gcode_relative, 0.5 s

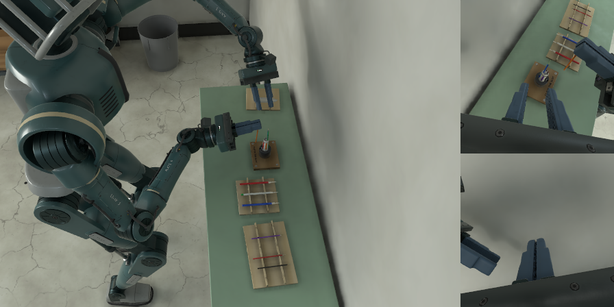R 513 -5 179, 97 1 25, 1 -100 0, 2. L 548 89 162, 17 -64 -75, -97 -26 0, 28. Base. Camera 374 -865 1154, 4 61 -79, 100 -8 0

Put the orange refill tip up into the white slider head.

T1 G91 G1 X13.1 Y9.8 Z-4.5 A0.2 B-2.3 C0.4 S0.0
